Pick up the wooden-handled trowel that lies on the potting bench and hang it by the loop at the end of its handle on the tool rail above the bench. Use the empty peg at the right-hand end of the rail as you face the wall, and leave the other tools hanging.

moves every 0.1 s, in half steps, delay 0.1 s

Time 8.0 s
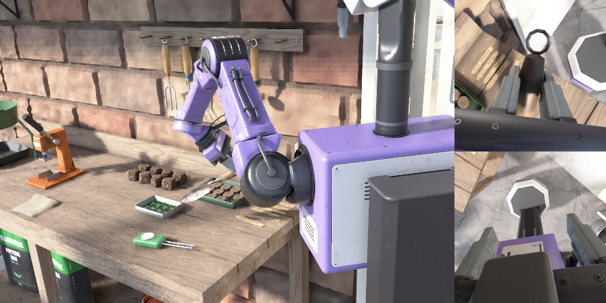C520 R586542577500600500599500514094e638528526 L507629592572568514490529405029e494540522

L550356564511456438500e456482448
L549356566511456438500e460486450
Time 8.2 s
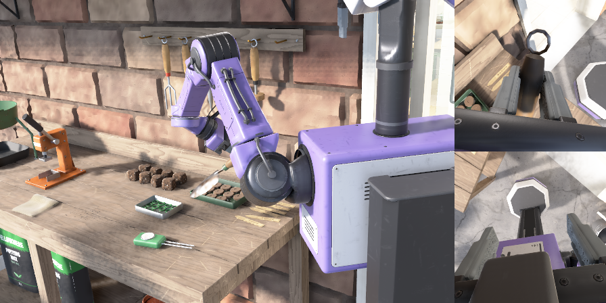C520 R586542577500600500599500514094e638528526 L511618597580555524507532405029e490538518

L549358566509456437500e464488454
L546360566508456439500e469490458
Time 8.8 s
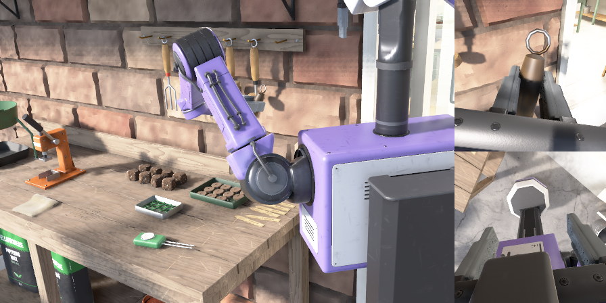C520 R586542577500600500599500514094e638528526 L522586612582512556552523418029e484536509

L531372555505458442500e491494478
L529374551506460448500e500492483
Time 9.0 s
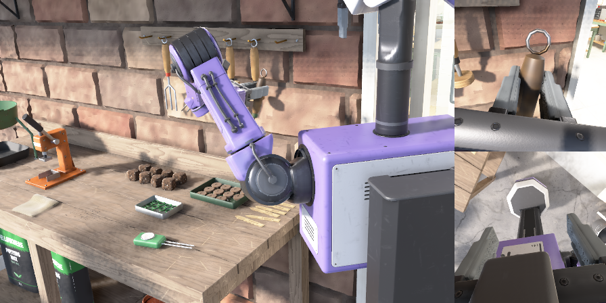C520 R586542577500600500599500514094e638528526 L525576617576497565565514425029e483536507

L525392541504470461500e508490489
L519418529e513490492
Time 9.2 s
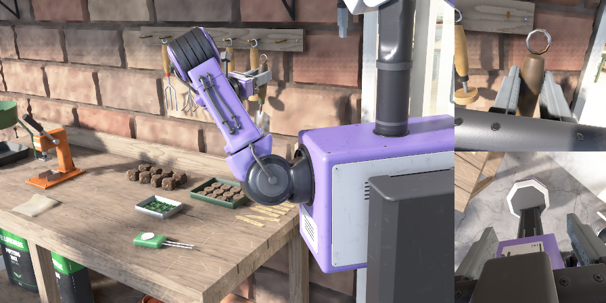C520 R586542577500600500599500514094e638528526 L527566621568486572573506432029e483535506

L513450517501490488500
L506474509
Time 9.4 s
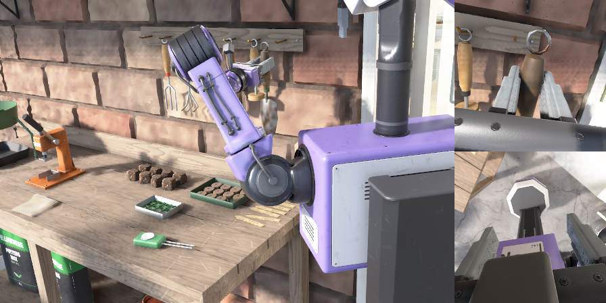C520 R586542577500600500599500514094e638528526 L528560623563482575577501436029e484534506

hold
hold
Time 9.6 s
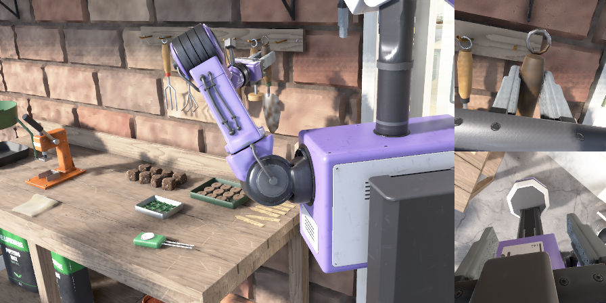C520 R586542577500600500599500514094e638528526 L529558624562481576578500437029e484534506

hold
hold
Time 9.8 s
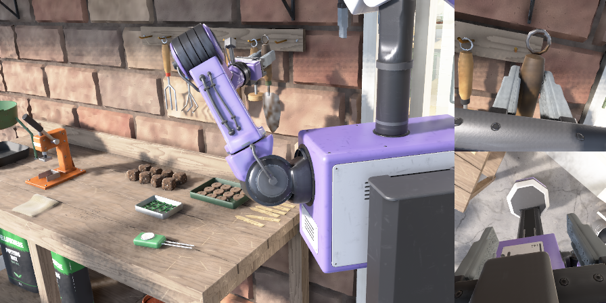C520 R586542577500600500599500514094e638528526 L529558624562481576578500437029e484534506

L503508520499500502500
L506518542498500503500
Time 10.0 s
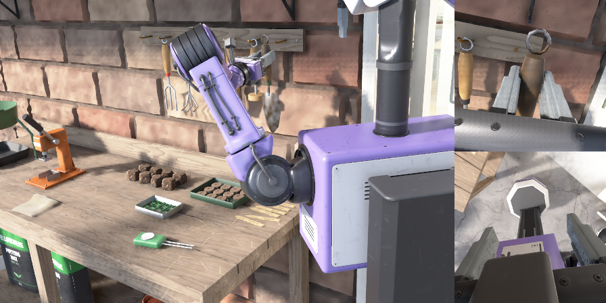C520 R586542577500600500599500514094e638528526 L529558624562481576578500437029e484534506

L512528571495500504500
L521532590492500504500e536526579
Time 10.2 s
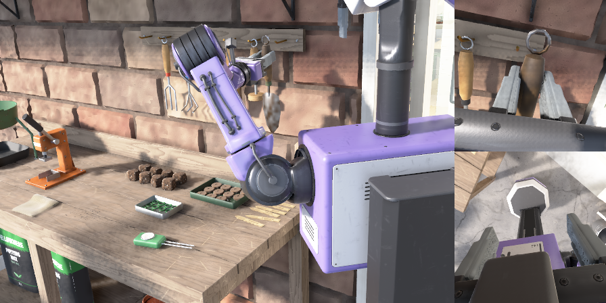C520 R586542577500600500599500514094e638528526 L529559629562482576578501437029e486536510

L533526591492500504500
L540516581
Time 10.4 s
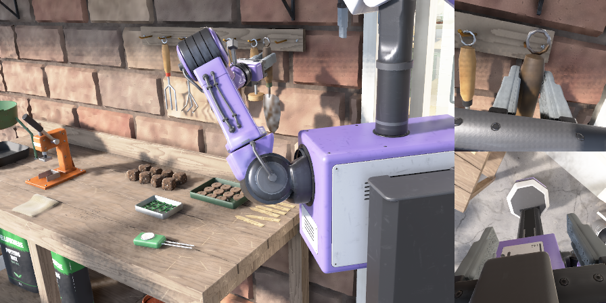C520 R586542577500600500599500514094e638528526 L531562636563485577577500437029e489538517

L540508564
L538502550
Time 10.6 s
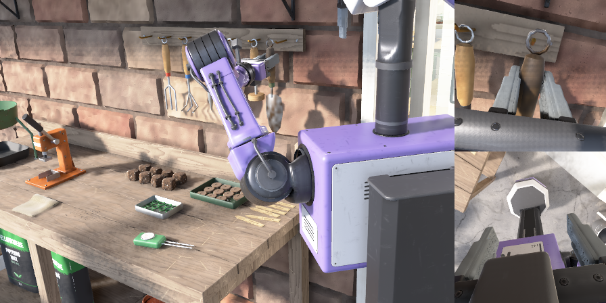C520 R586542578500600500599500514094e638528526 L535563642563486577577500437029e492540522

L532502541
L530506537
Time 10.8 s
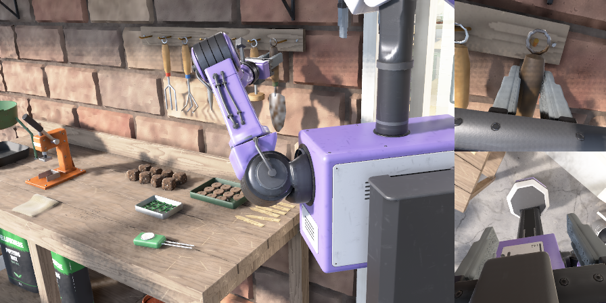C520 R586542577500600500599500514094e638528526 L537563645563486577577500437029e494542525

L526510536
L525512533
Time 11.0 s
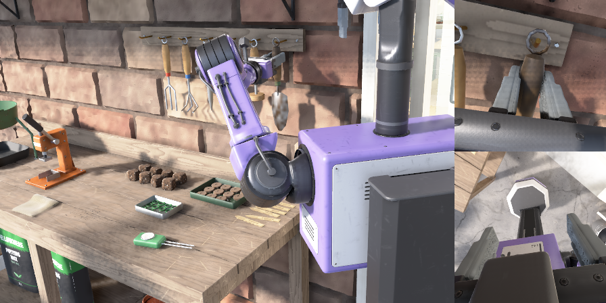C520 R586542577500600500599500514094e638528526 L539564648563486577578500437029e496543527

L519514524
L514512515
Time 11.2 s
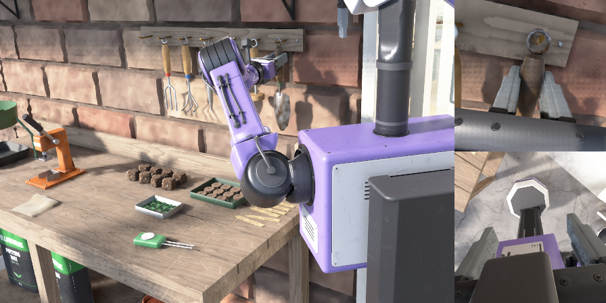C520 R586542577500600500599500514094e638528526 L541565651563486577578500437029e497545530

L507506508
hold
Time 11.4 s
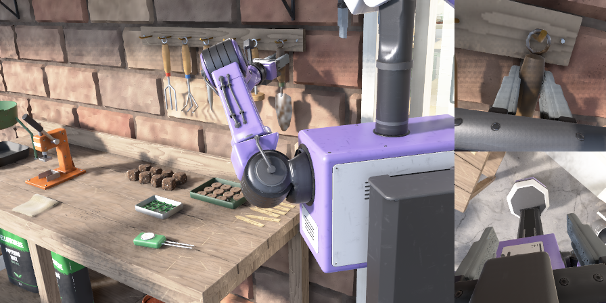C520 R586542577500600500599500514094e638528526 L542566652562486577578500437029e497546531

hold
L500500500
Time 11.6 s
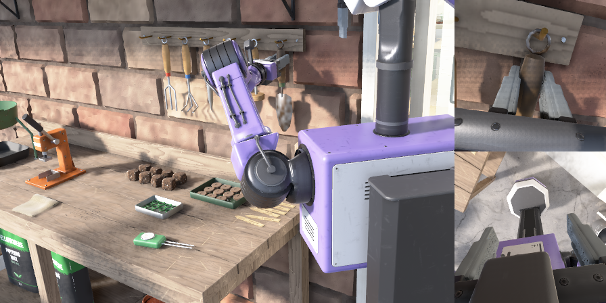C520 R586542577500600500599500514094e638528526 L542566652562486577578500437029e497546531

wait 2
L501500498500500500537
hold
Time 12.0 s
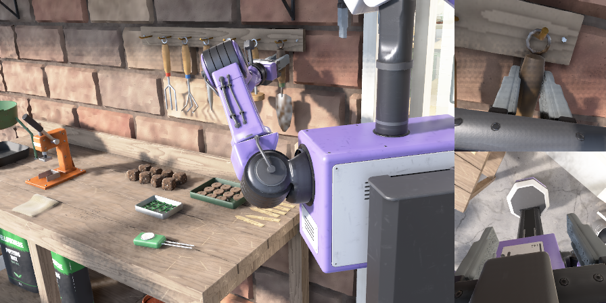C520 R586542577500600500599500514094e638528526 L542566652562486577578500437029e497546531

hold
hold
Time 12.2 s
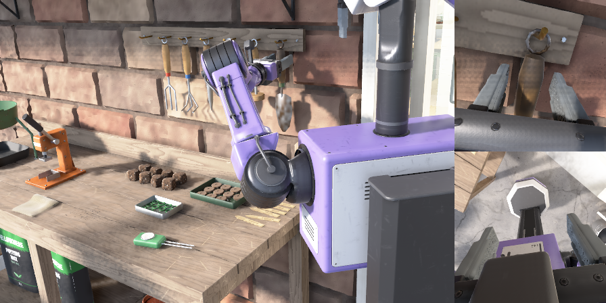C520 R586542577500600500599500514094e638528526 L542566652562486577578500437066e497546531

L495500496
L491500488e500490490
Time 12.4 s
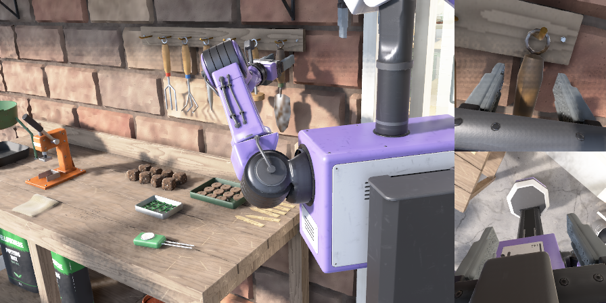C520 R586542577500600500599500514094e638528526 L542566652562486577578500437066e497546531

L477500473
L464500454
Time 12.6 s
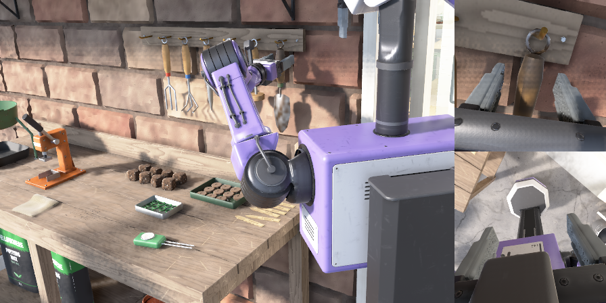C520 R586542577500600500599500514094e638528526 L541566651562486577578500437066e497545530

L447498434
L434498417
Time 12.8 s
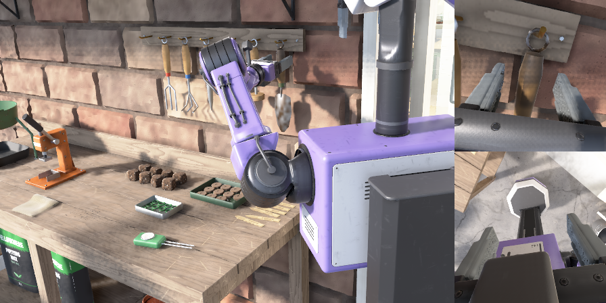C520 R586542577500600500599500514094e638528526 L539566648562486577578500437066e494543526

L427498407e445466420
L425498403e447470417
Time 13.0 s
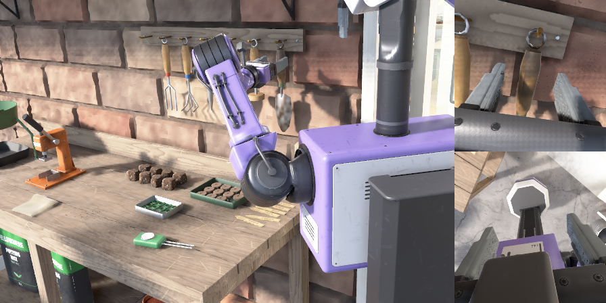C520 R586542577500600500599500514094e638528526 L533566641562486577578500437066e489540520

L434500414
L448500432
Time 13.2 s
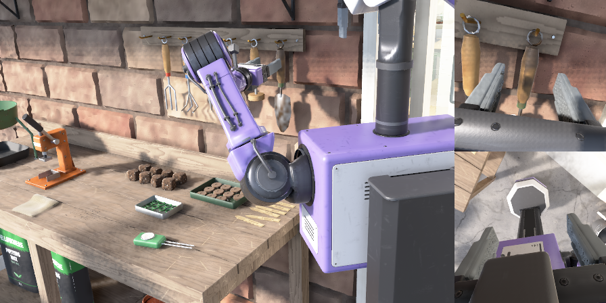C520 R586542577500600500599500514094e638528526 L527566634562486577578500437066e486538514

L466500455
hold
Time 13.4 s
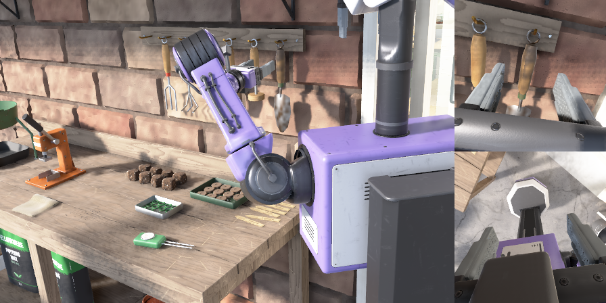C520 R586542577500600500599500514094e638528526 L523566628562486577578500437066e483537510

hold
hold
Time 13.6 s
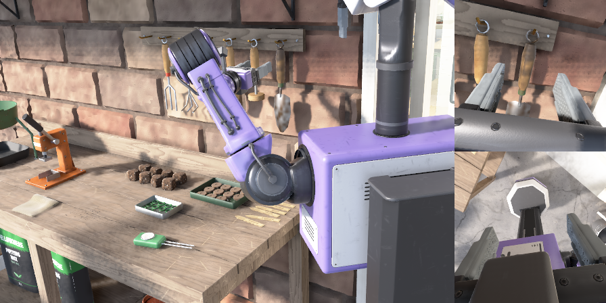C520 R586542577500600500599500514094e638528526 L522566627562486577578500437066e482537509

hold
hold
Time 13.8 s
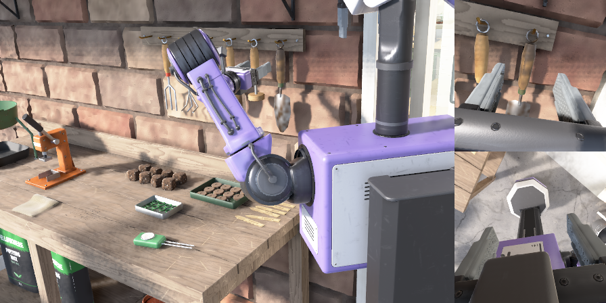C520 R586542577500600500599500514094e638528526 L522566627562486577578500437066e482537509

hold
hold
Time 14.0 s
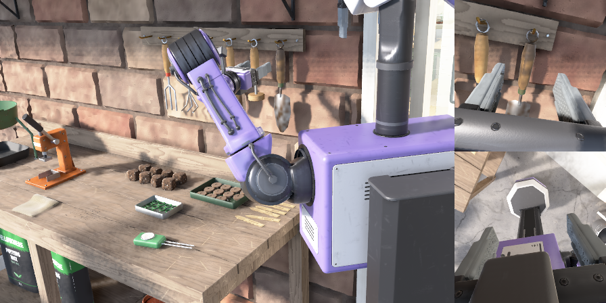C520 R586542577500600500599500514094e638528526 L522566627562486577578500437066e482537509

hold
hold
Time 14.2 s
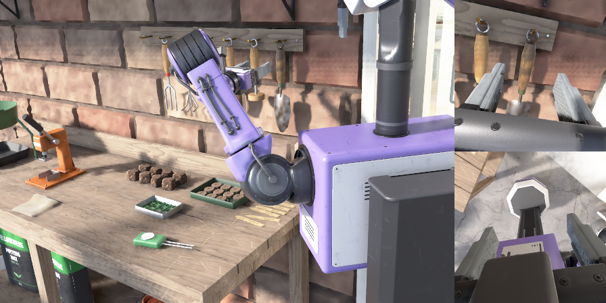C520 R586542577500600500599500514094e638528526 L522566627562486577578500437066e482537509

hold
hold
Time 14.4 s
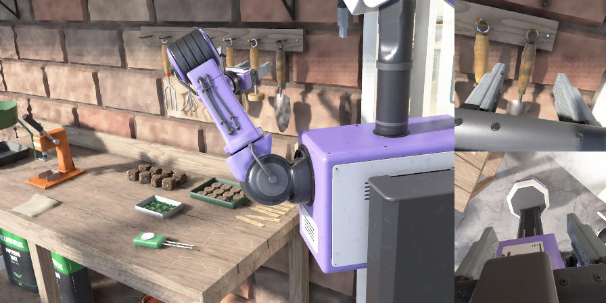C520 R586542577500600500599500514094e638528526 L522566627562486577578500437066e482537509

hold
hold
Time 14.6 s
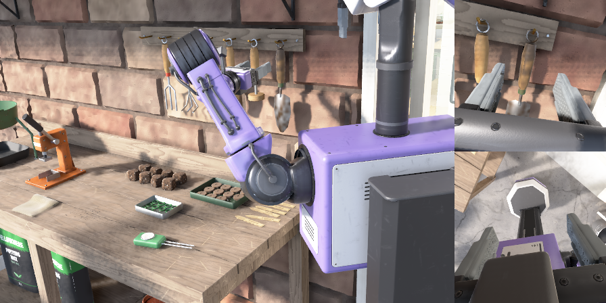C520 R586542577500600500599500514094e638528526 L522566627562486577578500437066e482537509

done
